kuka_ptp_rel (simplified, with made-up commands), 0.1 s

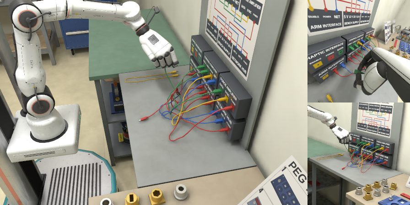R joints -21 3 103 -63 68 97, 658 96 151, 37 16 -91, 39 -92 -1, 0, tips 23 51 154, 26 81 157, 9 64 88, -14 62 79, -31 60 72. Torso joints 320. Base. Camera 428 -953 775, 11 78 -62, 99 -16 -3

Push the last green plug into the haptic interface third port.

PTP_REL {A1 -0.20, A2 2.45, A3 -3.44, A4 -1.45, A5 4.12, A6 0.75}
GRIP(0.0)
